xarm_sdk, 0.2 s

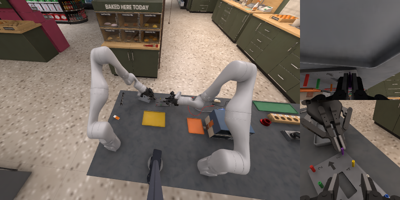R 540 -4 60, 33 78 -53, 92 -40 -1, 34. L 561 120 35, 8 -70 -71, 100 10 1, 5. Camera -86 17 820, 61 14 -78, 22 -98 0
right.set_servo_cartesian([539.6, -3.9, 59.6, -179.4, -57.9, 66.2])
right.set_gripper_position(338)
left.set_servo_cartesian([560.6, 119.7, 34.8, 178.9, 45.1, 94.8])
left.set_gripper_position(46)

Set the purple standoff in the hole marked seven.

left.set_servo_cartesian([560.4, 119.7, 33.6, 178.9, 45.1, 94.8])
left.set_gripper_position(146)
